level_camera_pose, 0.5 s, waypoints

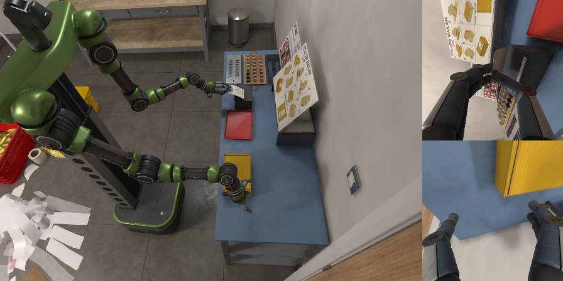R 68 1216 471, 38 89 25, -3 -26 97, 123, tips 0 -71 145, 12 69 147, -12 70 147. L 1 1210 1165, 99 14 -5, -14 99 1, 0, tips 0 5 144, 12 -6 146, -12 -7 146. Base. Camera 2155, -7 83 55, 100 9 0
R517804368538589525497474597123t500500500i500500500m500500500 L500802541599514495486599501000t500500500i500500500m500500500 B500500500

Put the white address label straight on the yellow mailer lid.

Rt500501500i500499500 L500797490599514494486599501000t500477486i500521489m500519490
